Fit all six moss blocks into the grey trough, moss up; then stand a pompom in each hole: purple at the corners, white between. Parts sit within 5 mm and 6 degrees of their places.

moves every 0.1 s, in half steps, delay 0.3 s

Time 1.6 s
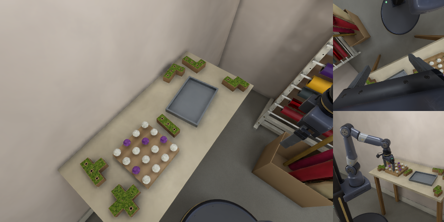C559 R592616301500600501423501437110e576524224

hold
B502497501
B507490504
B513481509
B520473513
B526465517
B530458520
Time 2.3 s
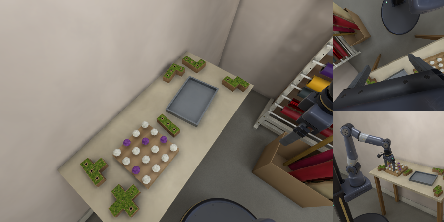C559 R591615304501600501423501436110e577524226

B534452522
B537450523
B539448525
B538448525
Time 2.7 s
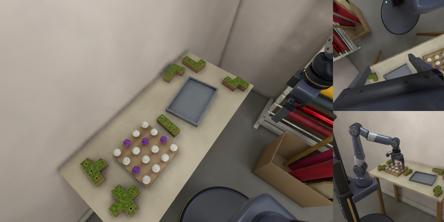C559 R591616324500600501427501432110e580524244

B536450524
B534454522
B530459519
B526464517
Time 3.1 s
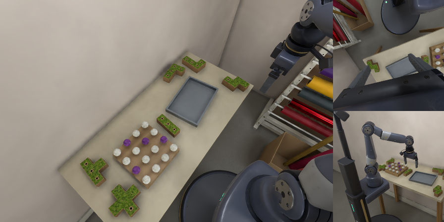C559 R588616352500600501432501427110e583524271

B520472513
B513482508
B506492504
hold
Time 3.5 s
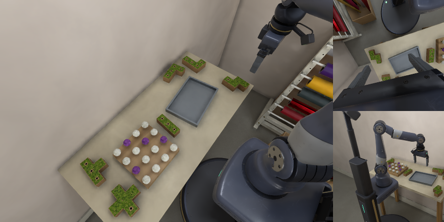C559 R585616373500600500436501423110e585524293

hold
hold
hold
R484500491500500500481
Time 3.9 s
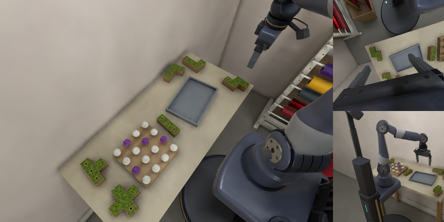C559 R584616377500600501437501422110e585524299

R465500481
R441500467500502500500
R417500454
R395502443500502500500
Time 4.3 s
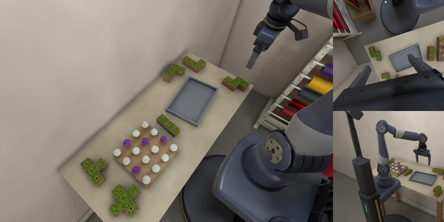C559 R581616375500600501437501422103e584524298

R386506436
R382508435498502501500
R380508436498504501500
R379512434
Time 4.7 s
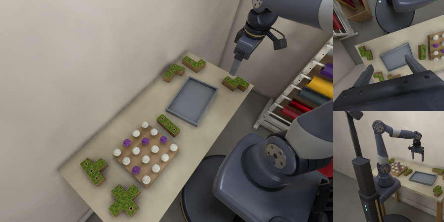C559 R562616365501600501436501423091e584523291

R379514434499502503500
R379516434499502503500
R380518436499502503500
R378520437501502502500
